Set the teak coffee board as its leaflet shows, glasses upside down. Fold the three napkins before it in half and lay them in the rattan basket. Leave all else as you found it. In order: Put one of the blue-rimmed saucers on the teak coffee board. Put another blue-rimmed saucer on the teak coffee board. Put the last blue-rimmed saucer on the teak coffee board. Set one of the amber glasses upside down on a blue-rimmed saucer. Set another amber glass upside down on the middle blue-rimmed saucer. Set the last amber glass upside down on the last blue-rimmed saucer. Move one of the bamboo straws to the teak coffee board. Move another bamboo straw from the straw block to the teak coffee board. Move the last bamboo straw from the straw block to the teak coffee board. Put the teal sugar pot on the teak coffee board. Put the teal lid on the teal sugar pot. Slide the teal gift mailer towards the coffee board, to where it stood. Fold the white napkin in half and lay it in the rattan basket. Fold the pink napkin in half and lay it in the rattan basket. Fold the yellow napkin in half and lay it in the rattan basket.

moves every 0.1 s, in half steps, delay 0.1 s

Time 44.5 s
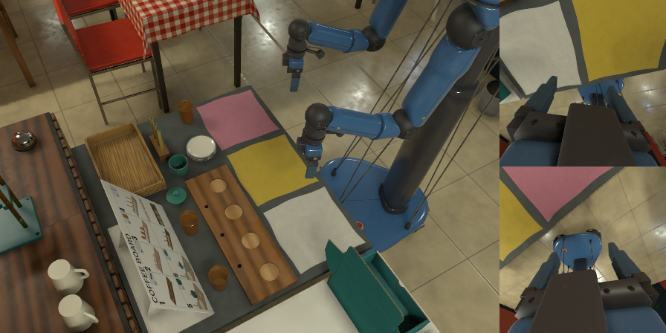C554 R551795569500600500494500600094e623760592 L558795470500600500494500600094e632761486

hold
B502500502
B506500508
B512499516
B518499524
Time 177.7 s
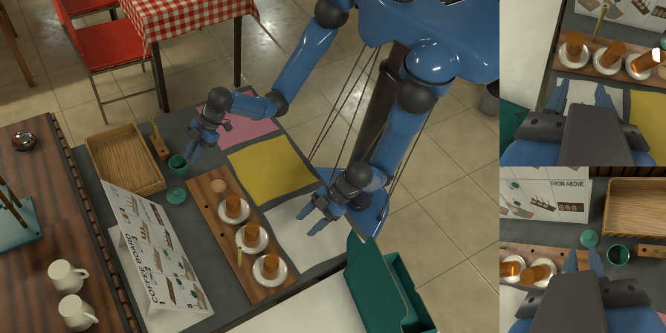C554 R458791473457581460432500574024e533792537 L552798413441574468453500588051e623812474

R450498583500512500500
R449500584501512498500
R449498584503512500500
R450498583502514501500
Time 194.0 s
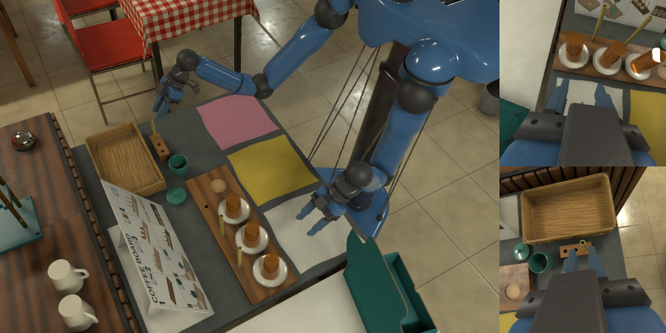C554 R427795523449581470450501587024e521792558 L552798413441574468452500588051e623812474

hold
hold
hold
R498504499
R495508496
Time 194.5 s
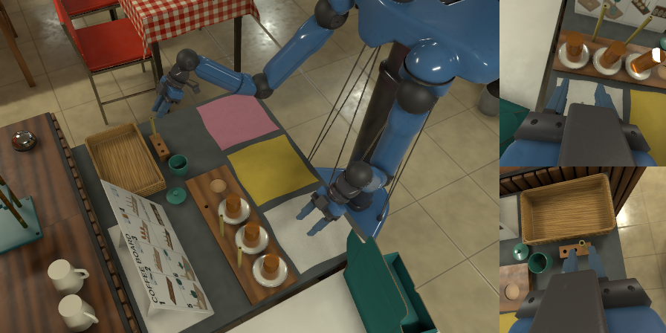C554 R427796523449581470450501587024e521792558 L552798413441574468452500588051e623812474

R490514493
R488518493503500500500
R488520493
R488520493500500500500
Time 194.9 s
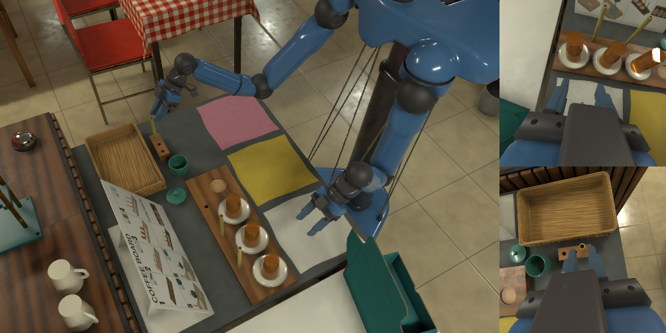C554 R424800521449581471450500587024e521792557 L552798413441574468452500588051e623812474

R488518493
R488518493
R489514494
R492510497
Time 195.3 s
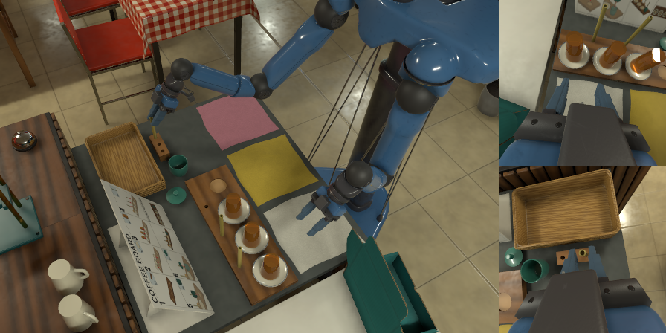C554 R422804520449581471450500587024e520791557 L552798413441574468452500588051e623812474

hold
hold
R500500500
hold
hold
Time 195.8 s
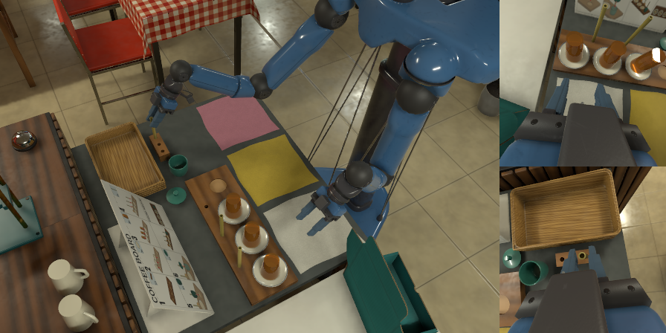C554 R421805519449581471450500587024e520791557 L552798413441574468452500588051e623812474

R500498500
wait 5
R502498501500500500494
hold
hold
R500500500
R500500500500500500494
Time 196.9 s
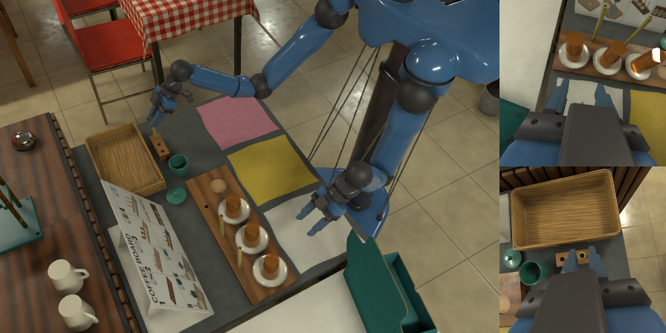C554 R421804520449581471450500587018e520791557 L552798413441574468452500588051e623812474

hold
R500498500500500500496
hold
hold
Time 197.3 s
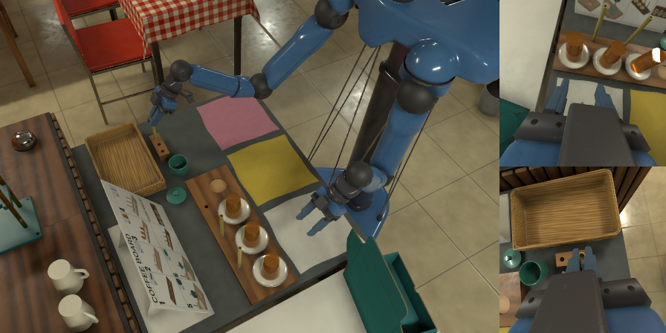C554 R421804520449581471450500587011e520791557 L552798413441574468452500588051e623812474

R500500500
R500500500500500500497
R500500500500500500497
R500500500500500500497
R500498500500500500497
R500498500500500500497
R502500501500500500497
R502500501500500500497
R500496500500500500497
R500488500500500500497
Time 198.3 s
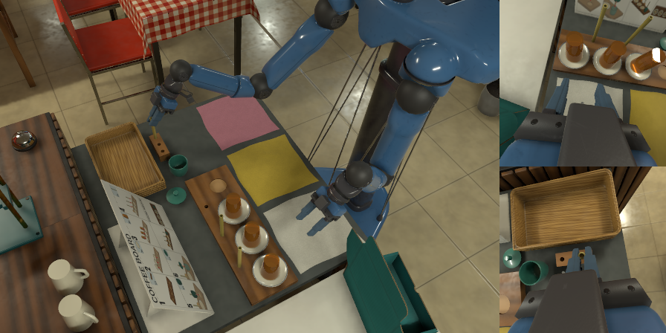C554 R421804520449581471450500587011e520791557 L552798413441574468452500588051e623812474

R500480500500500500497
R500474500500500500497
R500470500500500500497
R500468500500500500497
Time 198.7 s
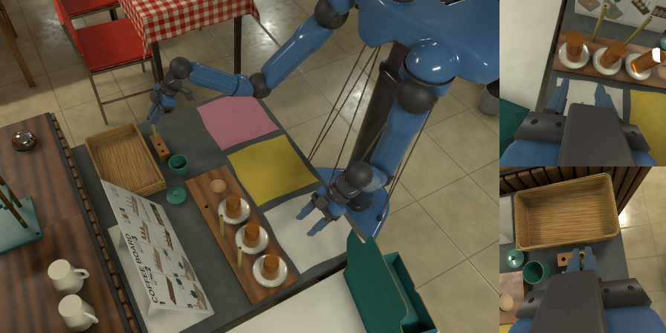C554 R421799520449581471450500587011e518789556 L552798413441574468452500588051e623812474

R500470500500500500497
R500478500500500500497
R500486500500500500497
R500494500500500500497
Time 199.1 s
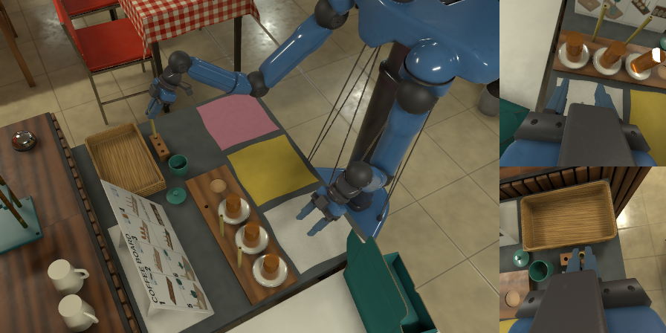C554 R421794520449581471450500587011e516787556 L552798413441574468452500588051e623812474

R500498500500500500497
R502500501500500500497
R502500501500500500497
R501492498500500500497
R502476497500500500497
R506460492500500500497
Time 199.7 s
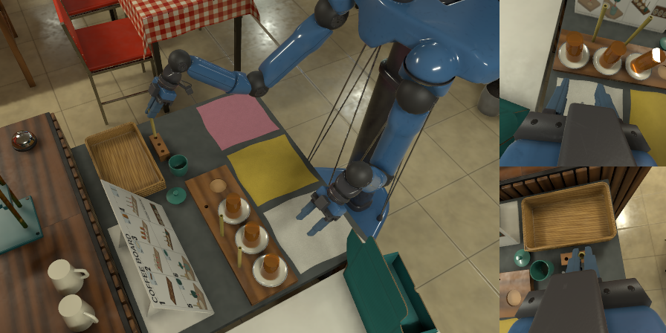C554 R421791519449581471450500587011e516787556 L552798413441574468452500588051e623812474

R509450484500498500497
R520458470500496500497
R533478453500496500497
R541494443500496500497
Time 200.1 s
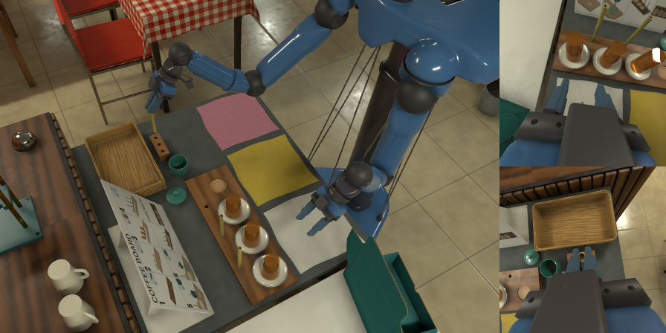C554 R426783513450581470448500586011e515785552 L552798413441574468452500588051e623812474

R541498439500494500497
R543498440500494500497
R543496440500494500497
R543496440500494500497
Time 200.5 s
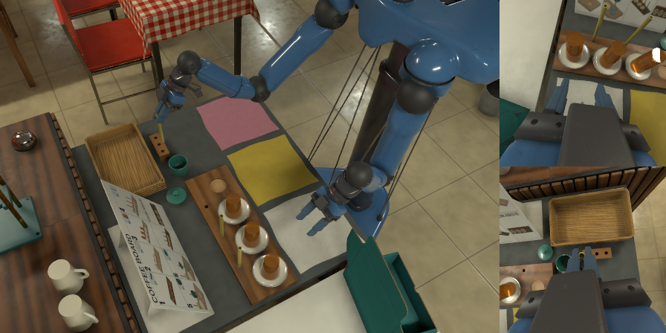C554 R434783501451581468445500584011e519786545 L552798413441574468452500588051e623812474

R543498440500492500497
R543498440498492499497
R542496441498494499497
R542496441500494500500
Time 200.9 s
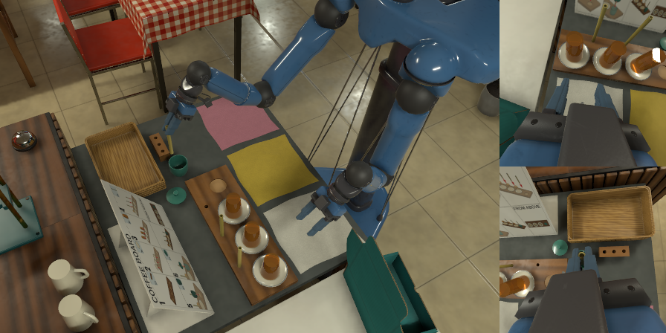C554 R443782488453581465441500581011e523787539 L552798413441574468452500588051e623812474

R543498440500494500497
R543500440500494500497
R542506441500492500497
R543510440498490499497
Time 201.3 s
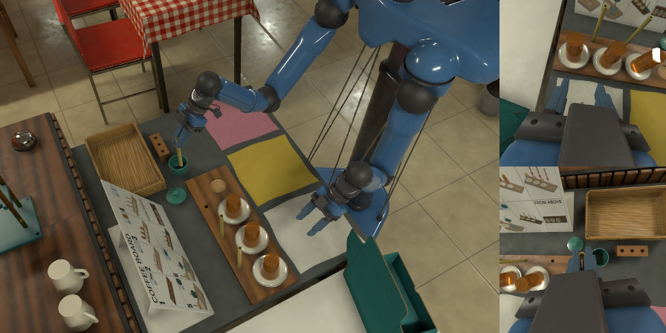C554 R454783472455581463436500577011e528787533 L552798413441574468452500588051e623812474

R543512440498488499500
R543512440500488500500
R543512440500488500497
R542514441500490500497
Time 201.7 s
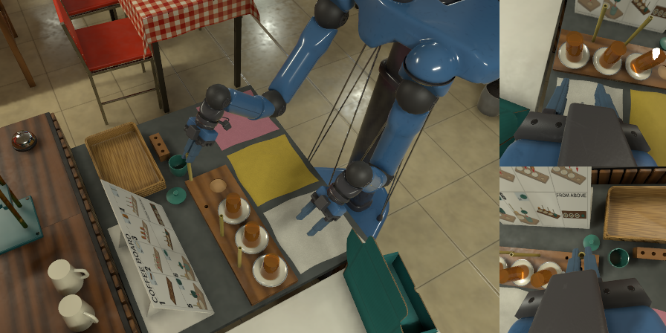C554 R464785459459581459430500571011e532787528 L552798413441574468452500588051e623812474

R541522446500492500500
R536532452500492500497
R532542461500494500497
R522544474499496502497
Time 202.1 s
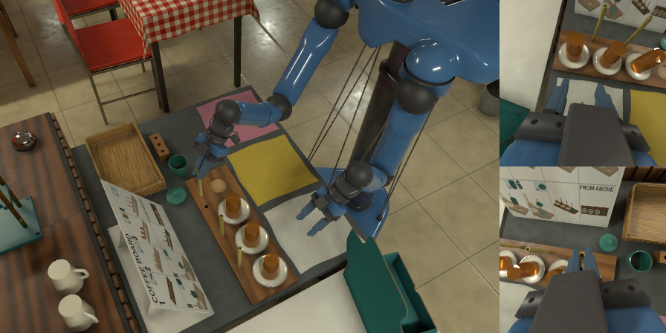C554 R471791449461581457426500568010e537788526 L552798413441574468452500588051e623812474

R510540490500498500497
R504528501498498499497
R502512501498500499497
R500502500500500500497
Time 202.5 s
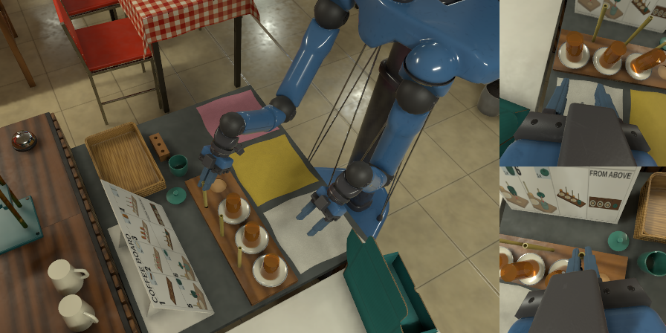C554 R473799447461581456425501567010e539790527 L552798413441574468452500588051e623812474

R500498500500500500497
R500498500500500500497
R500500500500500500497
R500500500500500500497
R502500501500500500497
R502498501500500500497
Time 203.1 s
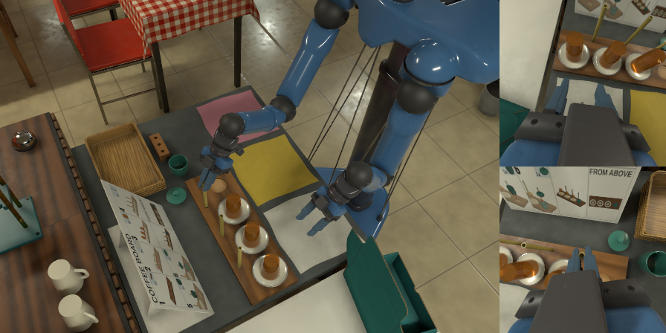C554 R473799447461581456425500567010e539790527 L552798413441574468452500588051e623812474

R502500501500500500497
R500500503500500500497
R500502503500500500497
R500502503500500500497
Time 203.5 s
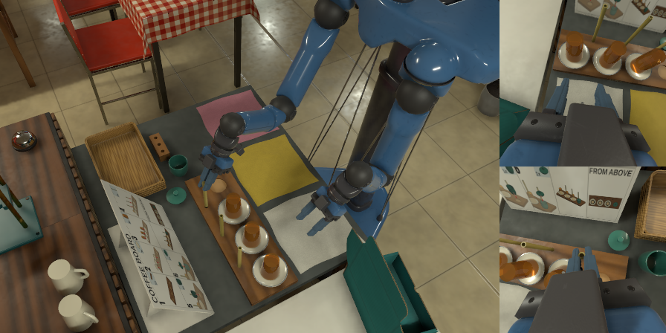C554 R473799447461581456425500567010e539790527 L552798413441574468452500588051e623812474

R502500501500500500497
R500498500500500500497
R500498500500500500497
R500500500500500500497
R500502500500500500497
R500506500500500500497
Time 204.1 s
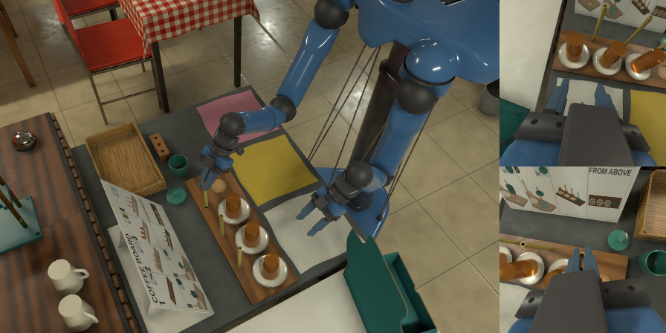C554 R473799447462581456425500567010e539791528 L552798413441574468452500588051e623812474

R500508500500500500497
R500508500500500500497
R500508500500500500497
R502508501500500500497
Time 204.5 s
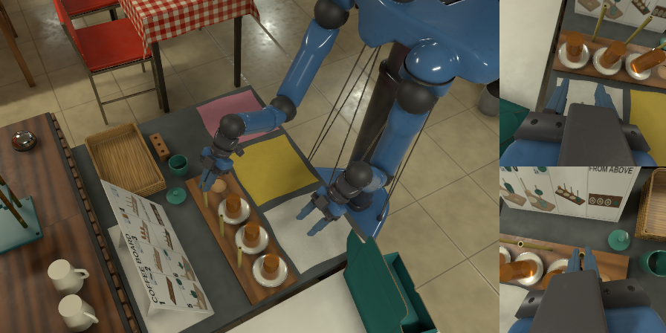C554 R473801447462581456425500567010e540791528 L552798413441574468452500588051e623812474

R502506501500500500497
R500506500499500502497
R500508500499500502497
R500508500500500500497
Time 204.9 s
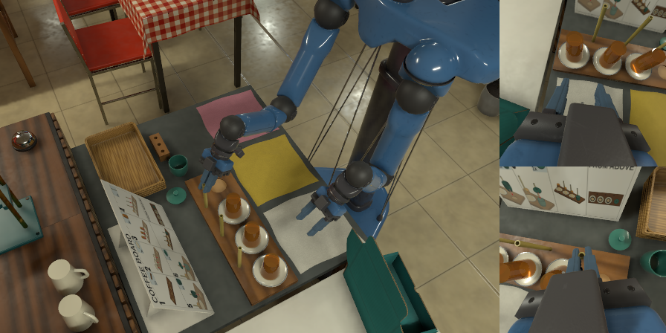C554 R473803447461581456425500567010e541792529 L552798413441574468452500588051e623812474

R500506500500500500497
R500506500500500500497
R500506500500500500497
hold
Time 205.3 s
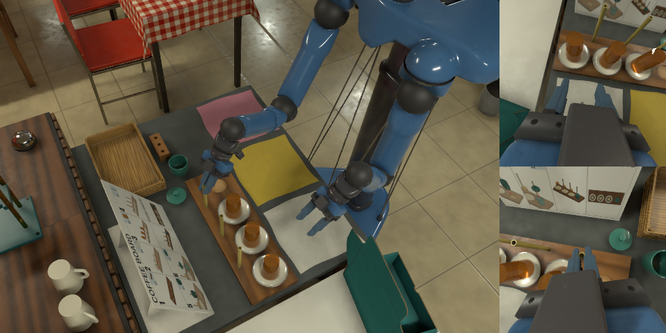C554 R473804447461581456425500567010e541792529 L552798413441574468452500588051e623812474

hold
R500504500501500498497
R500504500501500498497
R500504500500500500497
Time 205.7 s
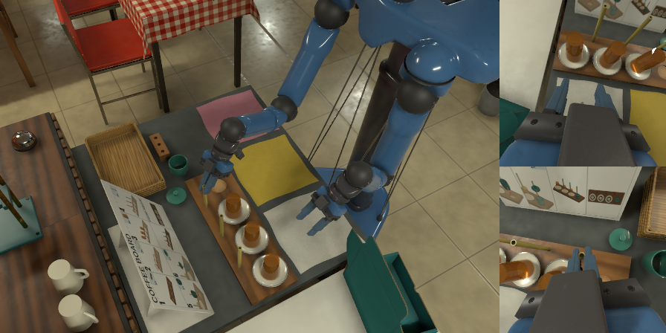C554 R473804447461581456425500567010e541792529 L552798413441574468452500588051e623812474

R500500500500500500497
R500500500500500500497
R500500500500500500497
R500500500500500500497
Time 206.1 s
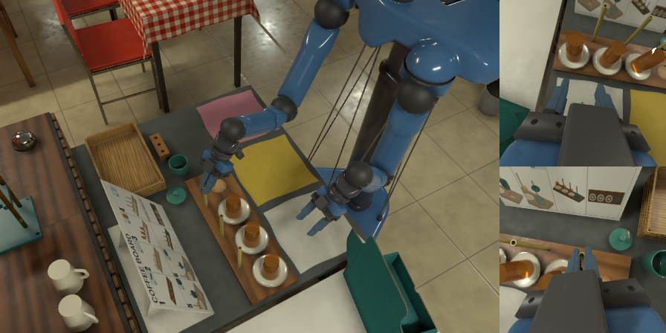C554 R473804447461581456425500567010e541792529 L552798413441574468452500588051e623812474

hold
R500500500500500500497
R500500500500500500514
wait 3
R500500500
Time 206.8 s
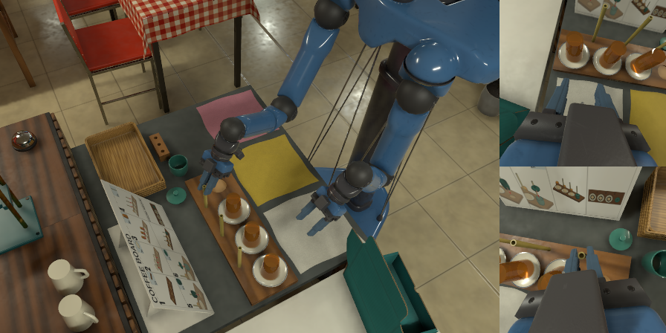C554 R473804447461581456425500567024e541792529 L552798413441574468452500588051e623812474

hold
hold
hold
hold
